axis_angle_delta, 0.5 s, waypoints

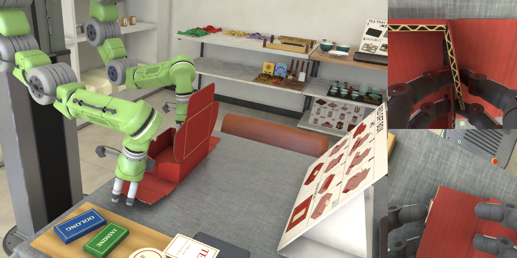R 471 -206 19, -32 17 -93, -39 87 30, 43, tips 18 -30 130, 18 29 130, -18 29 130, -18 -31 131. L 488 120 23, 18 1 -98, -3 100 1, 0, tips 18 12 148, 18 -1 143, -18 -6 144, -18 7 144. Base. Camera 948 -790 551, -40 81 -42, 88 47 6

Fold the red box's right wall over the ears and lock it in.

right position: 2.2 2.4 2.4; rotation: 0.05 -0.54 -0.84 25.9; gripper: 4.4; thumb: 0.0 0.1 0.0; index: 0.0 0.2 0.0; middle: 0.0 0.2 0.0; ring: 0.0 0.1 -0.1
left position: -0.1 0.0 -1.2; rotation: -0.22 0.89 -0.41 0.9; thumb: -0.1 -1.3 -0.5; index: 0.0 1.7 -1.0; middle: 0.0 1.5 -0.7; ring: 0.0 -1.7 -0.8
base: 0.0 0.0 0.0
